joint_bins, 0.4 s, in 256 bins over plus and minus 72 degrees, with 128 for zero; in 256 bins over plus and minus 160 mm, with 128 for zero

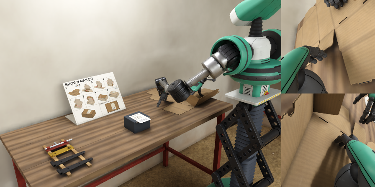R joints 51 35 -71 68 100 -55 -75, 482 -116 846, 3 3 -100, 3 100 3, 96, tips 14 -37 105, 21 130 107, 4 131 108, -13 131 104, -31 125 83. L joints 35 43 -48 86 66 -48 -46, 529 192 889, 23 12 -96, -43 90 1, 96, tips 15 15 121, 21 -109 122, 4 -110 123, -13 -110 120, -28 -108 100. Torso joints 381. Base. Camera -690 1292 1559, 75 -56 -34, -61 -79 -3

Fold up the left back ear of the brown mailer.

128 128 128 128 128 128 128 255 128 128 128 128 128 128 128 128 128 128 128 128 128 128 128 122 125 131 124 138 141 117 255 128 128 128 128 128 128 128 128 128 128 128 128 128 128 128 128 128 128 128
